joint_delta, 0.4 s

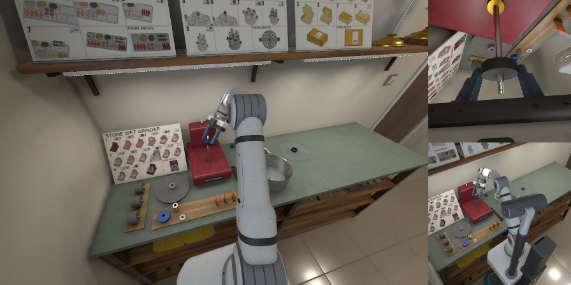R joints 13 41 74 29 94 44, 618 -13 247, -30 56 -77, -88 -48 0, 54. Torso joints 548. Base. Camera 6 127 731, 75 -21 -63, -27 -96 0

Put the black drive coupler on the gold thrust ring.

R501539536499435463489 B500500500
